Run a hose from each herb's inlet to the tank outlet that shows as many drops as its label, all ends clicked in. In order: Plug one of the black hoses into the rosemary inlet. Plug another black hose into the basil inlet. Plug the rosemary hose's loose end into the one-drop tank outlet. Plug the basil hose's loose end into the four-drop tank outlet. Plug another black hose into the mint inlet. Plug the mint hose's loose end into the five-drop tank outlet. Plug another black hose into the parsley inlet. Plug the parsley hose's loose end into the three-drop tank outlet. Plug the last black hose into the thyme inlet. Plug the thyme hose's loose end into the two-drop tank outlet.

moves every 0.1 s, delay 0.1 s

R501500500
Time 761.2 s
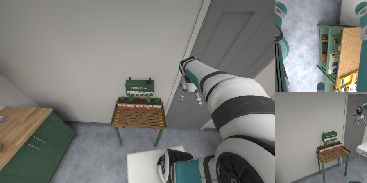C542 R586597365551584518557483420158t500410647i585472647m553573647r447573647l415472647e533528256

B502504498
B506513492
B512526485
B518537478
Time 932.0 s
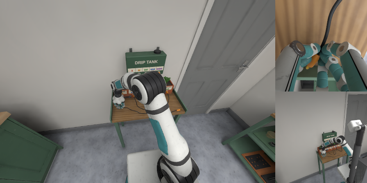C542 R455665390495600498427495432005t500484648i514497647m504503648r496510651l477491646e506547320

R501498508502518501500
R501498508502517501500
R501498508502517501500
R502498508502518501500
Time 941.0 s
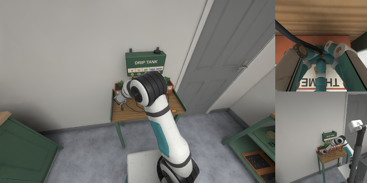C542 R457663417490569571434442548009t500487648i512494648m509505646r492511643l491494647e504545317

hold
hold
R500499507
R501499500
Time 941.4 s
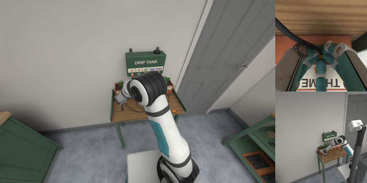C542 R457663417490569572434442548009t500487648i512494648m509506646r492511643l491494647e505545317

R501499498
R501499498m493495496
R501498499t500502497i496503496m497500497r499502500l504502496
R501497498t500491499i506499498m504508499r495506502l492498498
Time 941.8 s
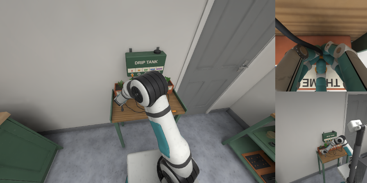C542 R458663415490568572434441547009t500489648i512495648m508508647r491513644l490496647e505544315

R501495496t500484499i514496499m508514500r493510503l484495499
R501493491t500484500i515496500m509515501l483495500
R503489485t500488500i512496500m507510501l487496501
R504486480i506498501m503505501l494498501
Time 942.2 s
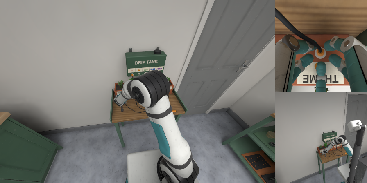C542 R458661411490568572434441547038t500472647i525492647m516521646r485521647l475492646e506542312

R505487476503503504500t500498500i502500500r499501500
R507490471506506507500
R509490463505508509500t500501500
R513488457503509511500t500502500i499500500
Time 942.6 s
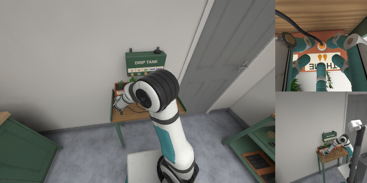C542 R460656398490563577444432548041t500470647i527491647m517523647r484522647l473491647e510536303

R518486455501510511500
R522486456499510510500
R527487459496510507500
R530488463492509504500
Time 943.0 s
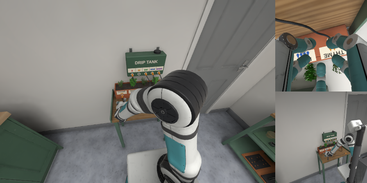C542 R470650379493562578462426556040t500472647i526491647m517523647r484522647l473491647e520530289

R530489471488508502500
R530490479486508500500
R530492484486508498500
R531493486485508498500
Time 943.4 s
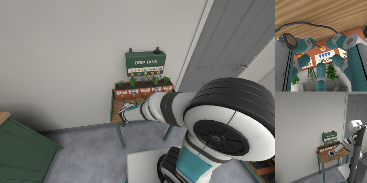C542 R483646368501576566471438572040t500472647i526491647m517523647r484522647l473491647e533527276

R536493489485508499500
R543493491486509500500
R547494494488511502500
R549495497490511503500
